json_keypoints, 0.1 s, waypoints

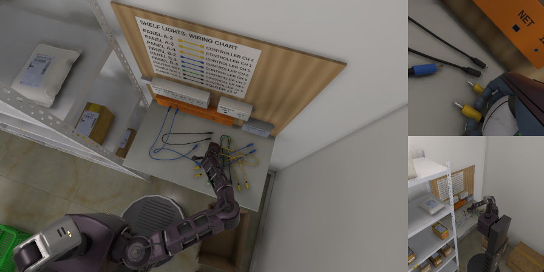R 551 -265 851, 0 0 -100, 100 4 0, 9, tips 14 24 90, 15 53 92, 5 37 56, -8 35 50, -18 35 44. Base. Camera 250 -314 1977, 31 10 -94, 31 -95 1
{"arm": {"points": [551.4, -264.5, 971.0, 537.0, -265.4, 851.0, 565.8, -264.3, 851.0], "thumb": [14.5, 23.6, 90.5], "index": [14.9, 53.0, 92.1], "middle": [5.3, 37.0, 55.5], "ring": [-8.2, 35.5, 49.7], "little": [-18.4, 34.9, 44.4]}, "base": [0.0, 0.0, 0.000]}

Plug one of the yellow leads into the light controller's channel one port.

{"arm": {"points": [551.5, -264.5, 965.7, 537.6, -265.3, 845.7, 565.4, -264.3, 845.7], "thumb": [14.5, 24.9, 90.2], "index": [14.6, 54.3, 92.0], "middle": [5.2, 36.9, 56.1], "ring": [-8.2, 34.5, 50.7], "little": [-18.4, 33.9, 45.6]}, "base": [-0.2, -0.1, 0.000]}
